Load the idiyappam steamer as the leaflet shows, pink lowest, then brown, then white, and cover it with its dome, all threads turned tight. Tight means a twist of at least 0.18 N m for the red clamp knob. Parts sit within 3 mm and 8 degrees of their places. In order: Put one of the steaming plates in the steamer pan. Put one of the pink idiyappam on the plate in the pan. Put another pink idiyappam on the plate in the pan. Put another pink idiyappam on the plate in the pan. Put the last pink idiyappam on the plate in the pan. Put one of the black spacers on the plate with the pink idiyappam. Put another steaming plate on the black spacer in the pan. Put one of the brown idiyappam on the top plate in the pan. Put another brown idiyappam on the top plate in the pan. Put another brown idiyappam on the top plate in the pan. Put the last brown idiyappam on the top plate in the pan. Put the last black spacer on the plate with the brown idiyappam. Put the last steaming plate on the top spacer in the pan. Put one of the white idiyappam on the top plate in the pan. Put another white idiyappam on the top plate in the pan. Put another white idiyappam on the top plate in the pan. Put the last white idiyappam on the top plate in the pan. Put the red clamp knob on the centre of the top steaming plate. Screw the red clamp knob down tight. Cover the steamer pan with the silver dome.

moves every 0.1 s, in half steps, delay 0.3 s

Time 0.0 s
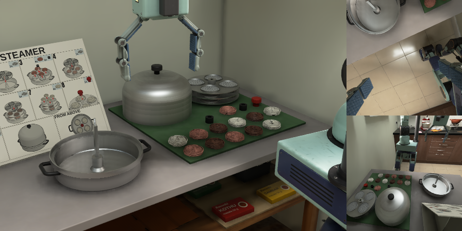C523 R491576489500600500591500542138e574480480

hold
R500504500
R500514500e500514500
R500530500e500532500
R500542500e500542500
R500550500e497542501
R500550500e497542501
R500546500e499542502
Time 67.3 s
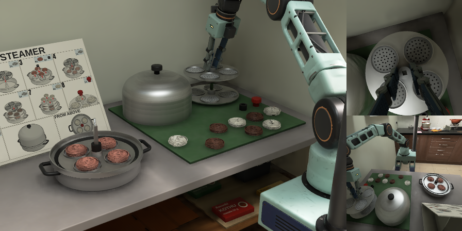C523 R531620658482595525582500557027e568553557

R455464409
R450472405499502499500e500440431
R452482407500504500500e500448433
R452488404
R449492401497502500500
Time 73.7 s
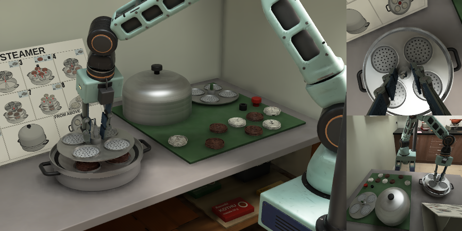C523 R448629533484595527587500549039e538526500

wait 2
R500476500
R501446501
R506420502
R517412507499500499530
R547436520496500496500
R578472532494500495500
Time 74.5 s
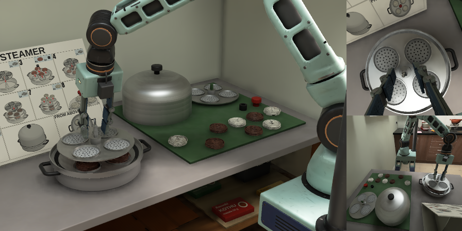C523 R448624533484595527587500549042e540525499

R593500537491500495500
R596514537491500495500
R594526538490500494500
R594532538491500492500
R592532538493500493500
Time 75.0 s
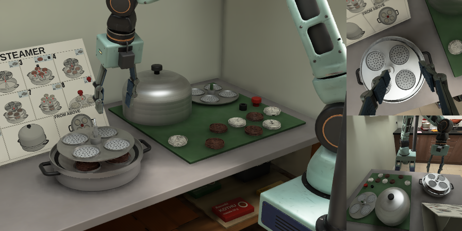C523 R464611538487596523587500549072e553518498

R591534536493500493500
R593536537490502494500
R591536536490502494500
R590534537493500493500
R592534538493500493500
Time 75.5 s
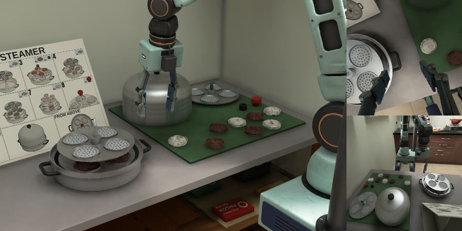C523 R489619548491599515587500550072e564514498

R593534537490500494500
R590534537490500494500
R575530530493500493500
R558524522493500493500
R533514511
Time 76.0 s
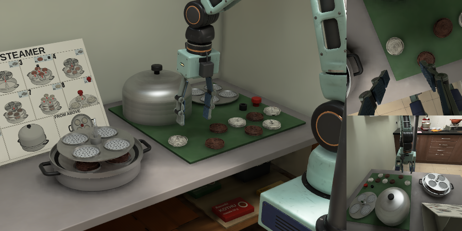C523 R512628557496600507587500549072e570513501

R512504505
hold
hold
R499528501
R499556501
